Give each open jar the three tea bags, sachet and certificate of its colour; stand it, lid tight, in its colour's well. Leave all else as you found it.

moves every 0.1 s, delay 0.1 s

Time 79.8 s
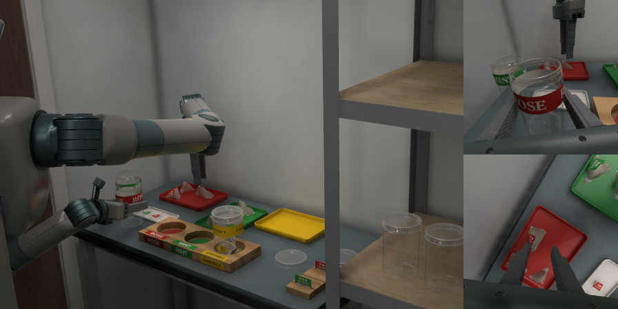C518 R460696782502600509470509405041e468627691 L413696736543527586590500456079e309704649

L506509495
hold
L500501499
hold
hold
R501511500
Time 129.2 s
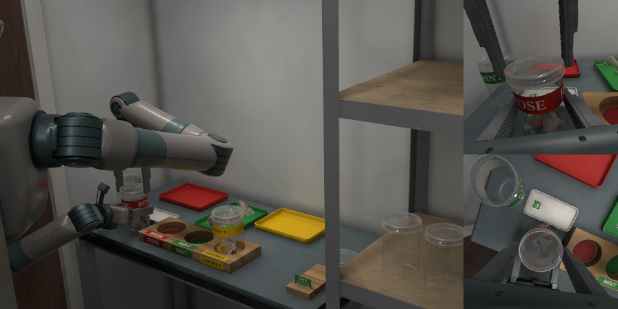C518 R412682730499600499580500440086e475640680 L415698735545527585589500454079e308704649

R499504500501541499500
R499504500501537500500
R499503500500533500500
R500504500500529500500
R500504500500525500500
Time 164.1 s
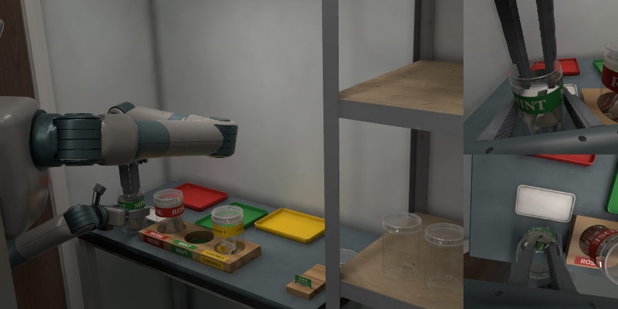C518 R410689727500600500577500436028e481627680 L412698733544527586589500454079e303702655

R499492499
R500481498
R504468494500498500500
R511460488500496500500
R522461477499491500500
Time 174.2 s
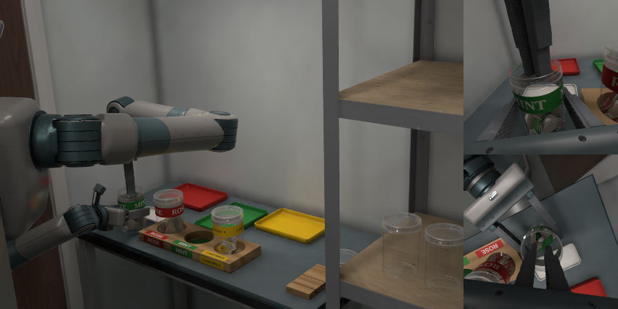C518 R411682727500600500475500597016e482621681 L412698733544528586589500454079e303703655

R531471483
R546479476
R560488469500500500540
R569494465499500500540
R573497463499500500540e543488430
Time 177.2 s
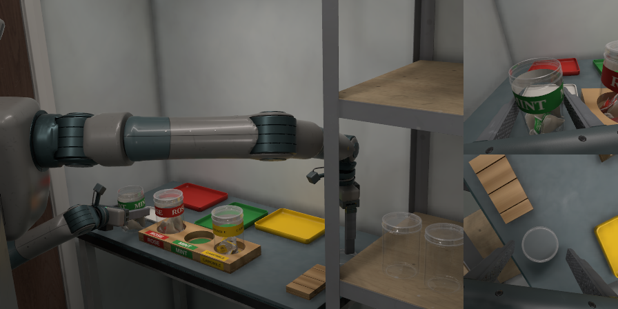C518 R561700657500600500478500598103e513601593 L412698733544527585589500454079e303703655

R499499499
hold
hold
R498509500
R498520500
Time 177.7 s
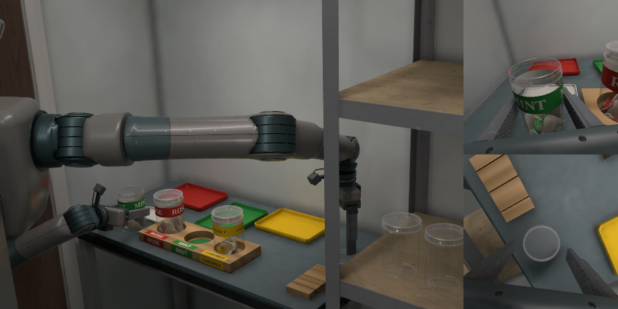C518 R561700657500600500478500597103e513602593 L412698733544527585589500454079e303703655

R498527501
R499527501
R499519501
R499511499
R499504499
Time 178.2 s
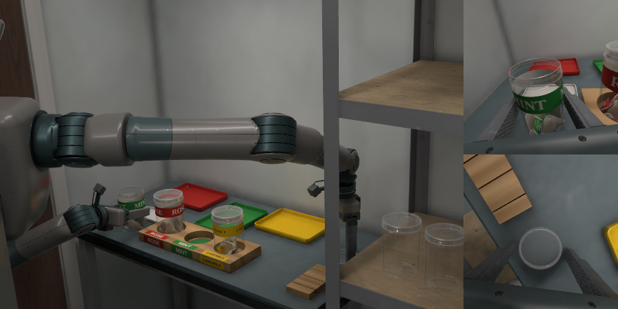C518 R561710658500600500478500597103e513604597 L412698733544528585589500454079e303703655

R498502499500500500462
hold
hold
R499500500
hold
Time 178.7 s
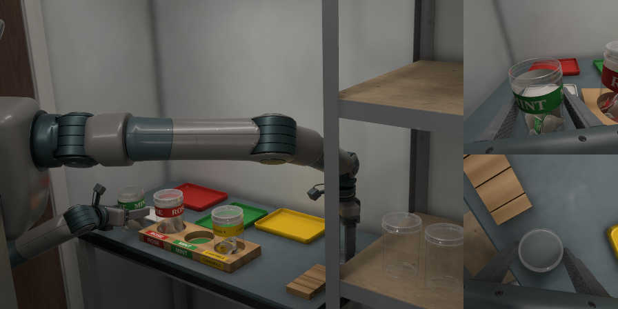C518 R561711657500600500478500597087e513604598 L412698733544527585589500454079e303703655

hold
hold
hold
hold
R498487499
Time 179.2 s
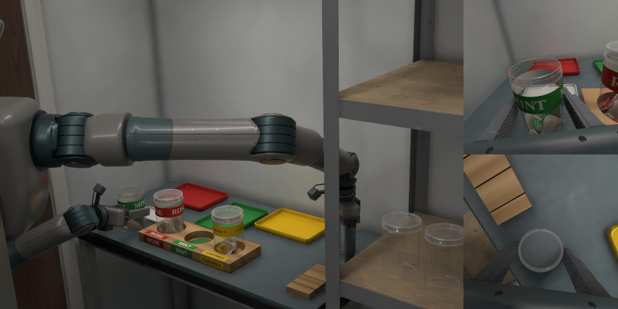C518 R561711657500600500478500597087e513604598 L412698733544527585589500454079e303703655

R496474501500499500500
R486457505501495500500
R473449511500489500500
R455449520500483500500
R442453526500477500500
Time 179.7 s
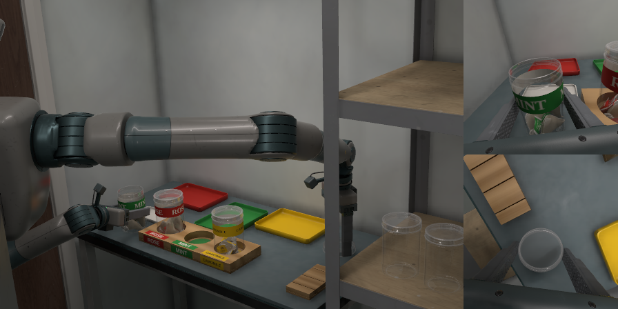C518 R556698660500600500471500596087e513600591 L412698733544527586589501454079e303703655

R434458530500474500500
R431460532500472500500
R429461533500472501500
R428462533500472501500
R427465533500471501500
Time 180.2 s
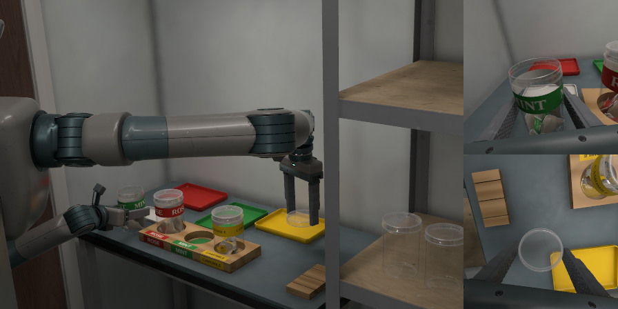C518 R527681673501600500436500577087e512598590 L412698733544527585589500454079e303703655

R426469534500471501500
R424477535500471501500
R422484536500471501500
R421491536500471501500
R421495536500472500500e501516556
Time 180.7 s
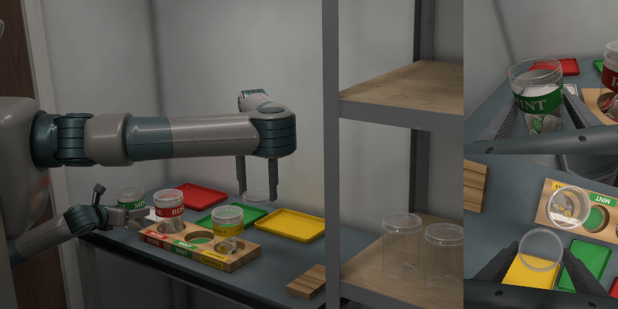C518 R500672686500600500413500549087e514603604 L412698733544527586589500454079e303703655

R421498536500472500500e498515561 Le502501497
R421498536500472500500
R421498536500472501500
R421498536500472501500
R421499536500472501500
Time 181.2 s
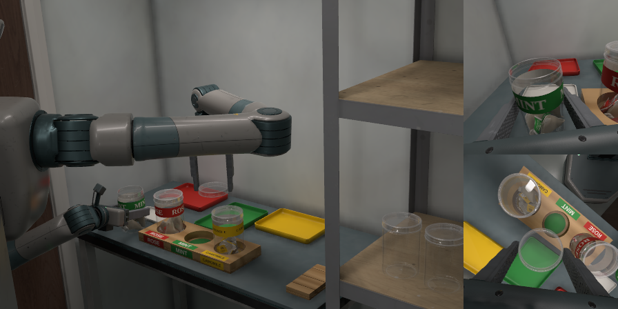C518 R469672700500600500401500512087e511609630 L412698733544527586589500454079e303703655

R420499536500472500500
R420499536500471500500e469510579
R420499536501471500500
R421498536501472500500
R422499536501472501500
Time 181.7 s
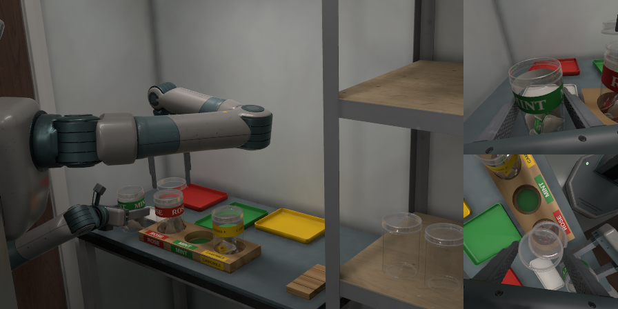C518 R438672715500600500404500472087e498614662 L412698733544527586589500454079e303703655

R427501533500474501500
R436505529500477500500
R453510520500484500500
R470514512501490500500
R485512505501495501500
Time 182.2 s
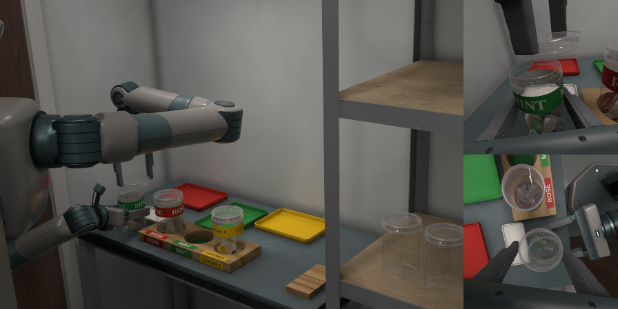C518 R411675727500600499418500443087e482617682 L412698733544527585589500454079e304703655

R493507501
hold
hold
hold
hold
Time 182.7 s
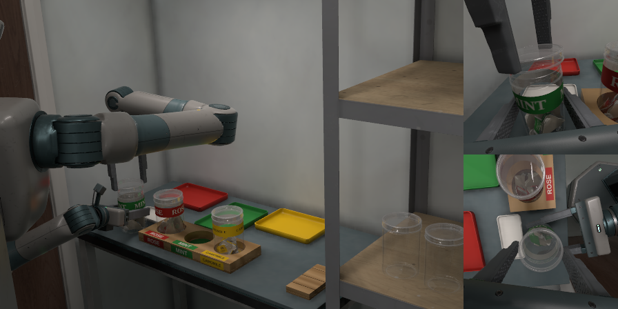C518 R410677728499600500419499441087e481619682 L412698733544527585589500454079e304703654

hold
R499500500
R499502500
R499504500
R499505499
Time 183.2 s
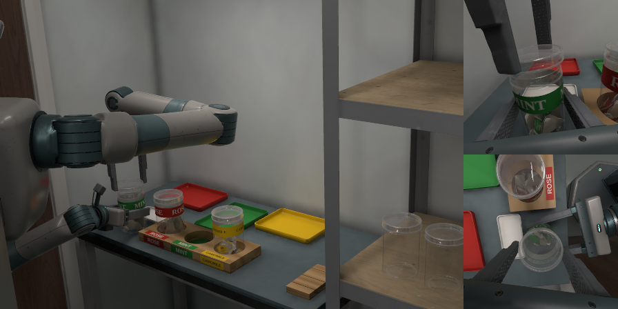C518 R410677728499600500419499441087e481619682 L412698733544527585589500454079e304703655

R499506499
R499506499
R499506499
R499505499
R499505499
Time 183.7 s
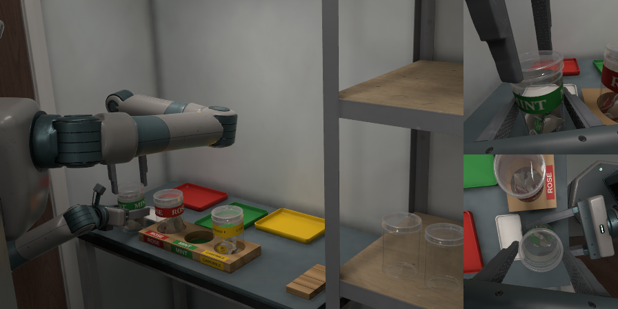C518 R410680728499600500419499441087e481620682 L412698733544527585589500454079e303703655

R499505499
R499498499
hold
hold
hold
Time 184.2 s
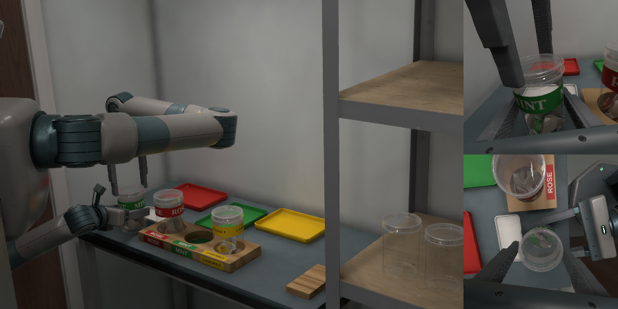C518 R410681728499600500419500441087e481621682 L412698733544527586589501454079e304703655

hold
hold
R498498500500503500500
R498501500500515500500
R498503500500529500500
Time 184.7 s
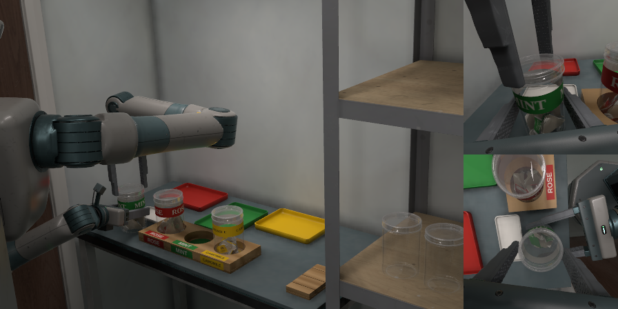C518 R410680728499600500418499443087e481621682 L412698733544528585589500454079e303703655

R499506499500541500500
R499507499500547500500
R499507499500551500500
R499505500500553500500
R499505500500553500500
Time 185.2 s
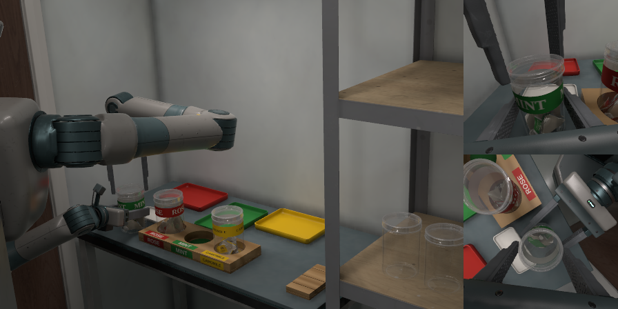C518 R410681728500600500400500497087e480623682 L412698733544527586589500454079e303703655

R499504500500553500500
R499504500500553500500
R499504500500553500500
R499504500500554500500
R499504500501554500500
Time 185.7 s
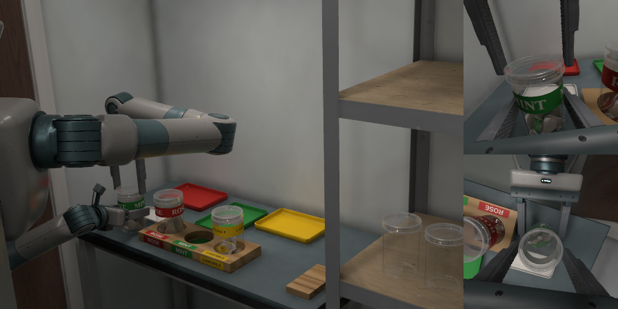C518 R410681728500600500428500570087e479626682 L412698733544527585589500454079e303703655

R499504500501554500500
R499504500501553500500
R499504500501553500500
R499504500501553500500
R499503500500553500500
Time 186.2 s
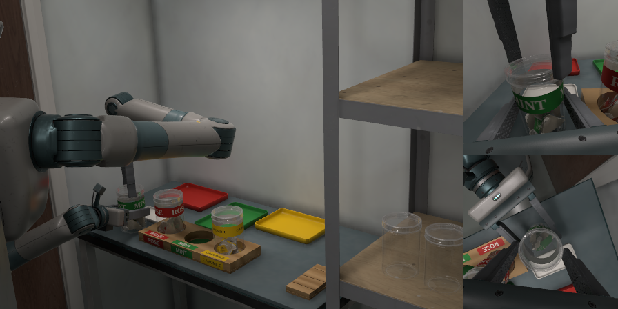C518 R410681728500600500486500599087e479629682 L412698733544527586589500454079e303703655

R499503500500554500500
R499504500501554500500
R499504500501553500500
R499504500501553500500
R499504500501553500500
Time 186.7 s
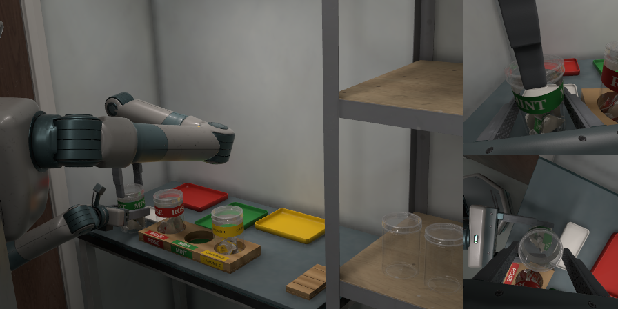C518 R410681728500600500556500583087e478632681 L412698733544527586589500454079e303703655

R499504500500554500500
R499504500500554500500
R499504500501553500500
R499504499501553500500
R499504499501553500500
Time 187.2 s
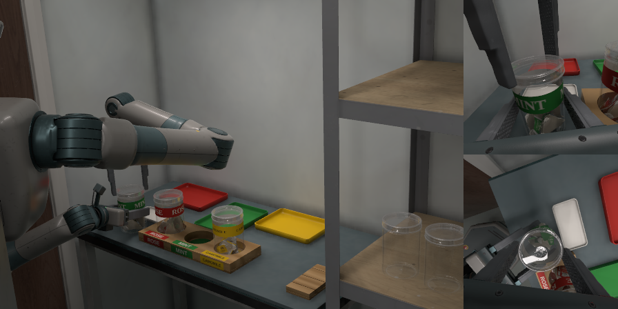C518 R410681728500600499598500517087e476636681 L412698733544527586589500454079e303703655

R499504500500554500500
R499503500500554500500
R499503500500553500500
R499504500500553500500
R499504499500553500500
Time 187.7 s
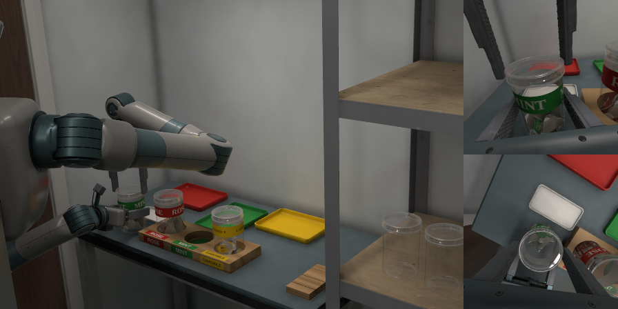C518 R410681728500600499588500453087e475640681 L412698733544527585589500454079e303703655

R499504499500550500500
R499504499500545500500
R499504499500539500500
R499504499500533500500
R499503499500528500500
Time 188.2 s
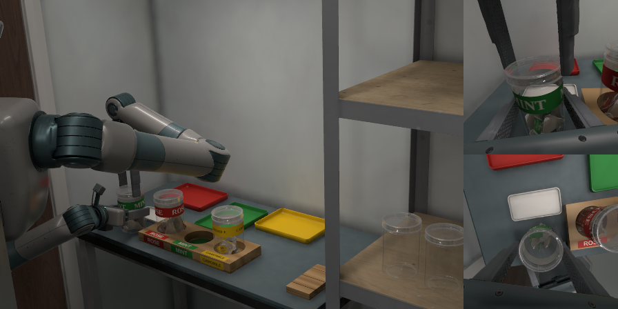C518 R410682728500600500545500411087e473644680 L412698733545527585588500453079e303703655

R499504499500522500500
R499504500500515500500
hold
hold
hold
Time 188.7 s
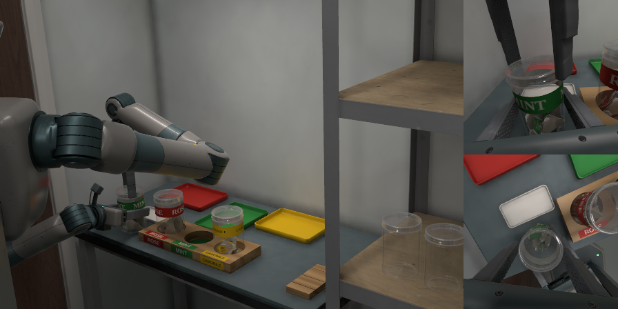C518 R410682728500600500529500404087e472645680 L412698732549528583586500449079e300703657

hold
R499501500500504500500e503494501 L498499500500496500527
R499500500500500500500e506487502 L497499500500498500500
R499499500e506487502
R500499499 L496500498
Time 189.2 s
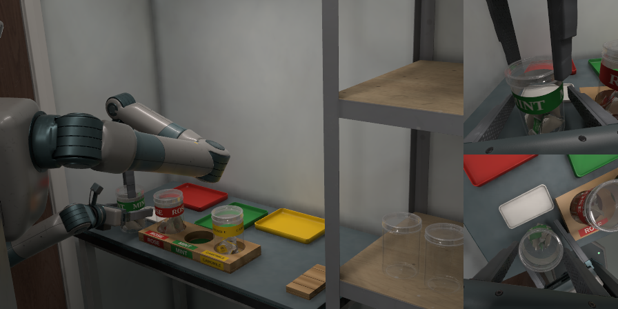C518 R410682728499600499528500404087e474642680 L412698732548528583586500449106e300703657

L492498490
R499497499 L487497479
R499487499e504482504 L480494466500498500500
R500475499e509466507 L475493456
R505467500e513456506 L472492450500497500500
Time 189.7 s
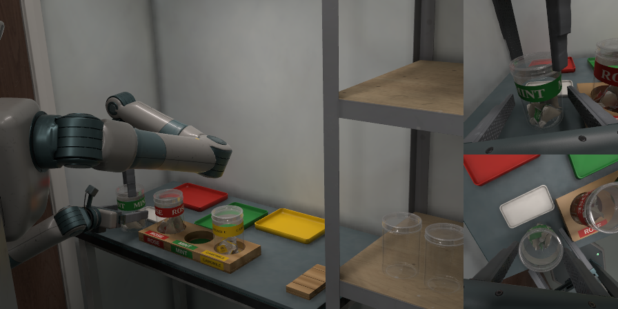C518 R410677728500600500529500404087e475637681 L406697722547528584587500451106e297705650

R512469502e517455501 L472492450
R529477506e524454491 L476492458501497500500
R545487511e529461481 L482494468
R559494515500500500500e530470475 L489496481
R566498516 L494498490
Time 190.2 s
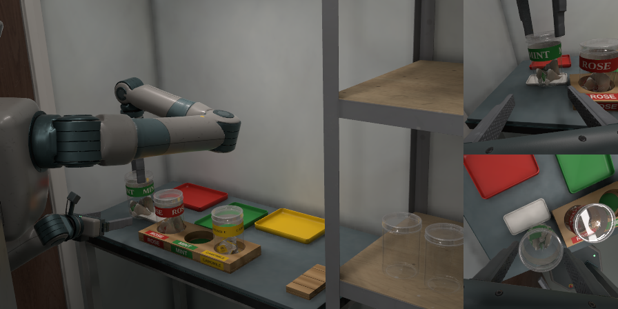C518 R425671732499600499529499404087e485620678 L399695708544528585589501454106e292708638

R569499514
R570499509
R569498498
R568498484
R563498469
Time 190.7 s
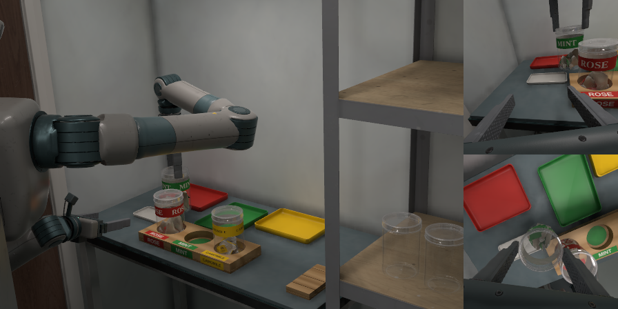C518 R453671733499600500529500404087e496617664 L398695707544528585589501454106e291709638

R555499456
R541498444
R527498436 L499499499
R510498431e522488439
R497499429e518487442
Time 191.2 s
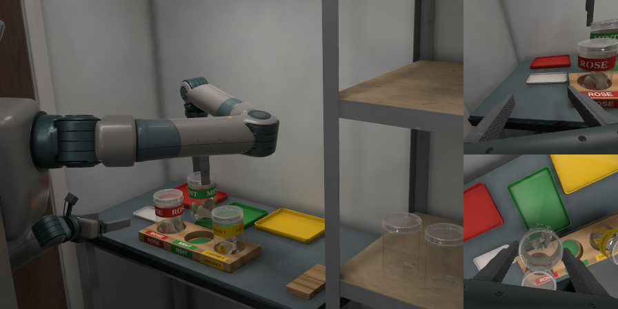C518 R467670713500600501529501404087e508614640 L398695707544528585589501454106e291709638

R488499433e514486449
R486500440
R488502455
R491506469
R494506483
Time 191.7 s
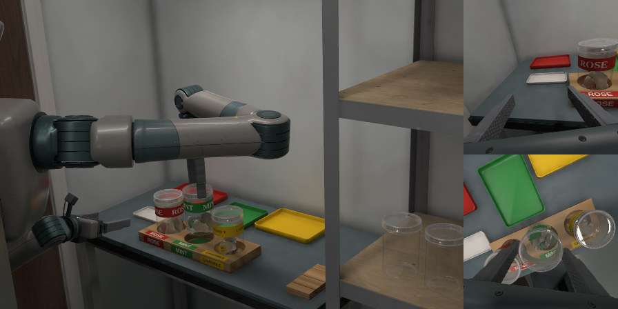C518 R463671692500600500529500404087e512610623 L398695707544528585589501454106e291709638

hold
hold
R498499498
hold
hold
hold
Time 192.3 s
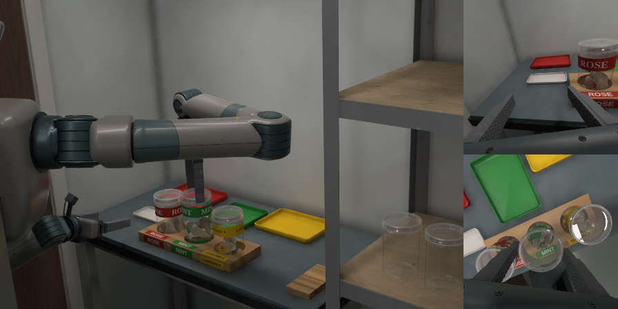C518 R463673690500600500529500404087e513610621 L398695707544528585589501454106e291709638

hold
R499500500
R498501500
R498504499
R498505499
R499506499
R499506499
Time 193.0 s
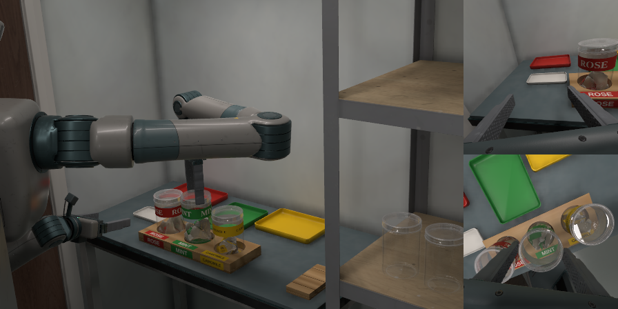C518 R463674690500600499529500404087e513610622 L398695707544528585589501454106e291709638

R499506499
R499505499
R499505499
R499506499
R499506499
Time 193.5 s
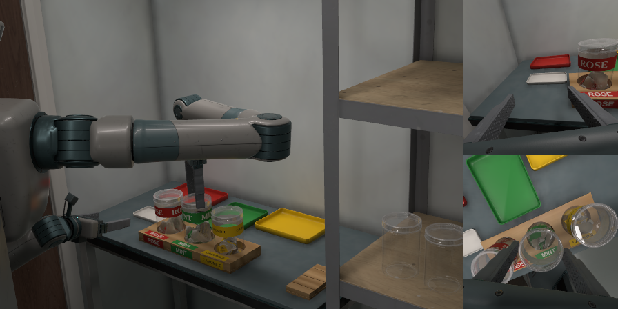C518 R463677690500600500529500404087e512611621 L398695707544528585589501454106e291709638

R499506499
R499506499
R499506499
R499505500
R499499499
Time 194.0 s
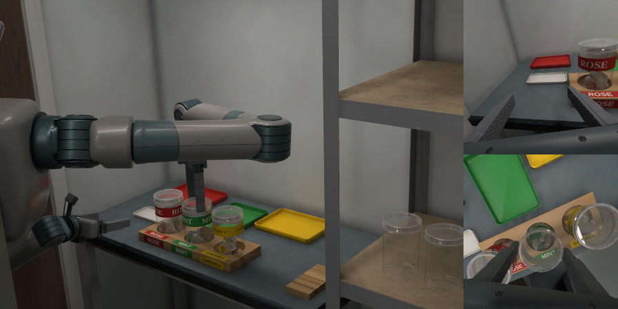C518 R463680690500600500529500404087e512611621 L398695707544528585589501454106e291709638

hold
hold
hold
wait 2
R498499499500500500511
hold
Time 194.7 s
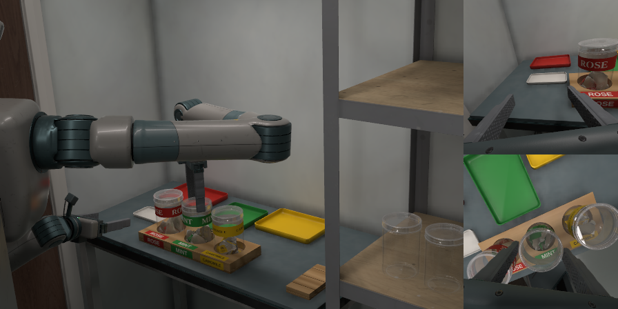C518 R463680690500600500529500404087e513611621 L398695707544528585589501454106e291709638

hold
hold
R499498500
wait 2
R499490499
R499479499
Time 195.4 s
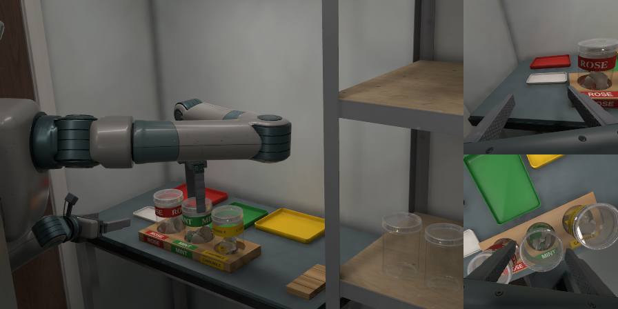C518 R463679690499600499529500404098e512611621 L398695707544528585589501454106e291709638

R498464497
R496453495
R492447491
R487447486
R486453485
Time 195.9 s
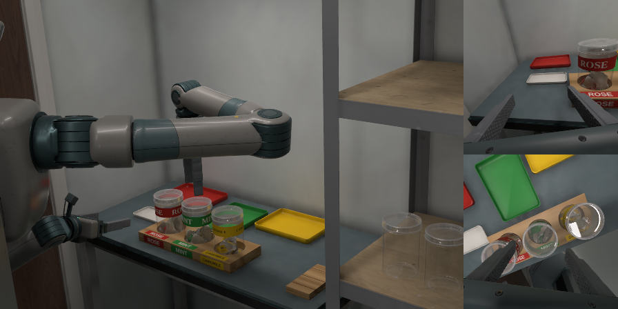C518 R461662688499600500529500404098e513607622 L398695707544528586589501454106e291709638

R487462486
R491475490
hold
R497494497
hold
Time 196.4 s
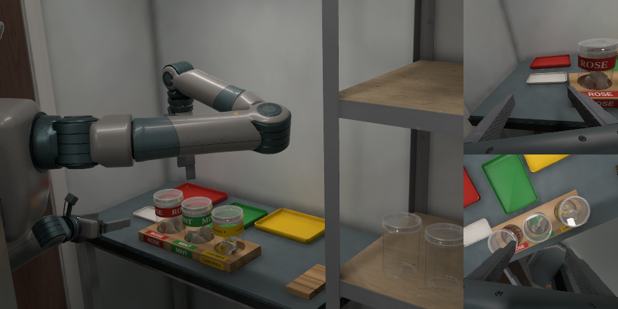C518 R458652684500600500529500404098e513605623 L398695707544528585589501454106e291709638

hold
hold
hold
hold
hold
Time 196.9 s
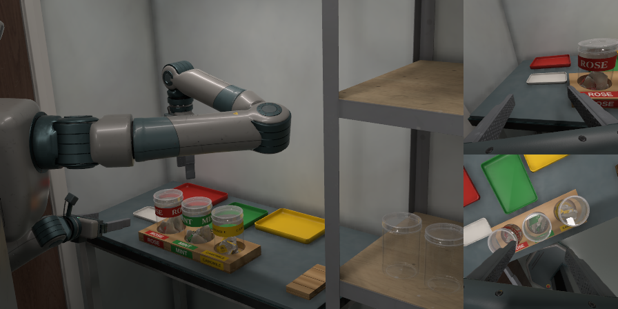C518 R458652684499600500529500404098e512605623 L398695707544528585589501454106e291709638

hold
hold
hold
hold
hold
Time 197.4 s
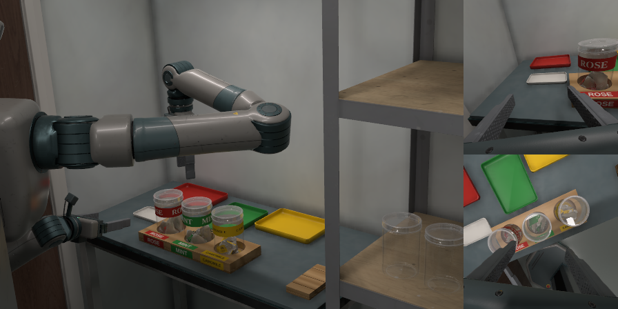C518 R458652684499600500529500404098e512605623 L398695707544528585589501454106e291709638

done
